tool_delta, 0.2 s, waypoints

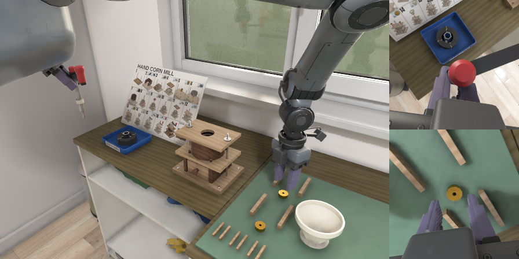R 242 515 615, 0 100 0, -47 0 88, 38. L -438 322 929, 57 82 7, 12 0 -99, 15. Base. Camera 1366, -1 49 87, 100 3 0

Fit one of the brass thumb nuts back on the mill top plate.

R500501509 L501500499500500500485 B500500500
